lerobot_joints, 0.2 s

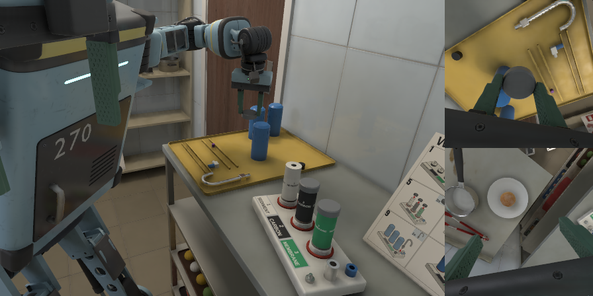R joints 15 134 31 119 140 -87 41, 320 -290 431, 0 0 -100, 0 100 0, 110. L joints 98 91 -75 129 -90 97 -50, 319 439 212, -1 9 -100, -100 -4 1, 45. Torso joints 472. Base. Camera 500 -466 536, -25 86 -44, 95 30 4
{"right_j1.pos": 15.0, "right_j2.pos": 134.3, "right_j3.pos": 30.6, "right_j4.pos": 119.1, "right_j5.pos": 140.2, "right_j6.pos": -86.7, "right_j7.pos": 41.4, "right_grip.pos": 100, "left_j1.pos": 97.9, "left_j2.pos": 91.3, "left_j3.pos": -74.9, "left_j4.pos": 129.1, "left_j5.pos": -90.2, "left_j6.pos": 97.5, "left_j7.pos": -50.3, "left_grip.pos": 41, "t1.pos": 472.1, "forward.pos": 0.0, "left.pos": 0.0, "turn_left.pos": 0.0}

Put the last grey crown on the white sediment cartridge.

{"right_j1.pos": 15.0, "right_j2.pos": 134.3, "right_j3.pos": 30.6, "right_j4.pos": 119.1, "right_j5.pos": 140.2, "right_j6.pos": -86.7, "right_j7.pos": 41.3, "right_grip.pos": 100, "left_j1.pos": 97.7, "left_j2.pos": 81.0, "left_j3.pos": -73.8, "left_j4.pos": 126.3, "left_j5.pos": -92.3, "left_j6.pos": 100.4, "left_j7.pos": -45.9, "left_grip.pos": 32, "t1.pos": 472.1, "forward.pos": -0.1, "left.pos": 0.0, "turn_left.pos": 0.0}
